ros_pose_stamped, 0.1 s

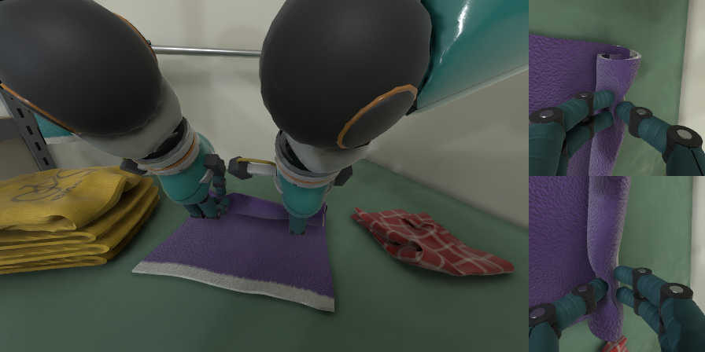R 459 -52 909, 67 -8 -74, 73 -8 67, 5, tips 0 -17 145, 12 5 148, -12 6 148. L 480 80 910, 66 -10 -74, 74 -10 67, 1, tips 0 8 145, 12 -10 146, -12 -10 146. Base. Head 0 24. Camera 201 0 1072, 91 0 -41, 0 -100 0
right_pose: {position: {x: 0.4589, y: -0.0521, z: 0.9085}, orientation: {x: 0.694, y: 0.623, z: 0.239, w: 0.271}}
right_gripper: {position: 0.0052}
right_thumb: {thumb_x: 0.0000, thumb_y: -0.0166, thumb_z: 0.1447}
right_index: {index_x: 0.0115, index_y: 0.0053, index_z: 0.1478}
right_middle: {middle_x: -0.0115, middle_y: 0.0061, middle_z: 0.1475}
left_pose: {position: {x: 0.4805, y: 0.0797, z: 0.9103}, orientation: {x: 0.703, y: 0.614, z: 0.233, w: 0.274}}
left_gripper: {position: 0.0015}
left_thumb: {thumb_x: 0.0000, thumb_y: 0.0084, thumb_z: 0.1451}
left_index: {index_x: 0.0115, index_y: -0.0103, index_z: 0.1457}
left_middle: {middle_x: -0.0115, middle_y: -0.0101, middle_z: 0.1460}
base: {forward: 0.0000, left: 0.0000, turn_left: 0.000}
head: {pan: -0.001, tilt: 0.418}

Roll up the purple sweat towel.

right_pose: {position: {x: 0.4501, y: -0.0511, z: 0.9038}, orientation: {x: 0.690, y: 0.618, z: 0.251, w: 0.281}}
right_gripper: {position: 0.0000}
right_thumb: {thumb_x: 0.0000, thumb_y: -0.0054, thumb_z: 0.1414}
right_index: {index_x: 0.0115, index_y: -0.0063, index_z: 0.1429}
right_middle: {middle_x: -0.0115, middle_y: -0.0047, middle_z: 0.1427}
left_pose: {position: {x: 0.4717, y: 0.0816, z: 0.9045}, orientation: {x: 0.698, y: 0.610, z: 0.243, w: 0.287}}
left_gripper: {position: 0.0000}
left_thumb: {thumb_x: 0.0000, thumb_y: -0.0008, thumb_z: 0.1409}
left_index: {index_x: 0.0115, index_y: -0.0037, index_z: 0.1433}
left_middle: {middle_x: -0.0115, middle_y: -0.0031, middle_z: 0.1434}
